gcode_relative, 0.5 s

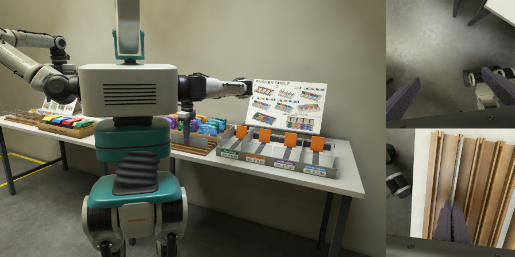R 389 -270 51, 0 0 -100, 79 -61 0, 2. L 396 332 291, 0 0 -100, 0 -100 0, 128. Base. Camera -916 -37 531, 93 -19 -30, -20 -98 2

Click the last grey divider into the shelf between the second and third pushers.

T1 G91 G1 X0.0 Y0.1 Z52.3 A0.0 B0.0 C0.0 S0.0
